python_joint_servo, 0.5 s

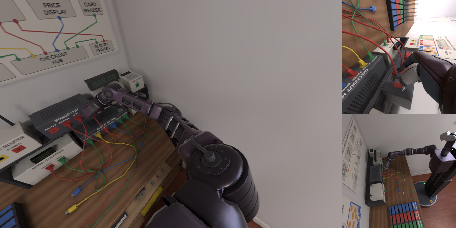R joints 56 33 -38 77 75 -59 -84, 659 -140 215, 71 0 -71, 0 100 0, 2, tips 15 28 104, 13 48 106, 5 38 53, -9 36 47, -18 35 43. Torso joints 699. Base. Head -52 45. Camera 102 -67 623, 43 -56 -71, -79 -61 0
arm.servo_j([0.971, 0.579, -0.663, 1.346, 1.314, -1.024, -1.472])
arm.gripper.move(0.002)
arm.move_thumb(0.015, 0.028, 0.104)
arm.move_index(0.013, 0.048, 0.106)
arm.move_middle(0.005, 0.038, 0.053)
arm.move_ring(-0.009, 0.036, 0.047)
arm.move_little(-0.018, 0.035, 0.043)
torso.move(0.699)
base.move(0.000, 0.000, 0.000)
head.move(-0.908, 0.784)

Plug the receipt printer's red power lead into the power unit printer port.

arm.servo_j([1.025, 0.540, -0.666, 1.232, 1.376, -1.071, -1.595])
arm.gripper.move(0.001)
arm.move_thumb(0.015, 0.039, 0.100)
arm.move_index(0.015, 0.037, 0.102)
arm.move_middle(0.005, 0.037, 0.053)
arm.move_ring(-0.009, 0.035, 0.047)
head.move(-0.906, 0.784)
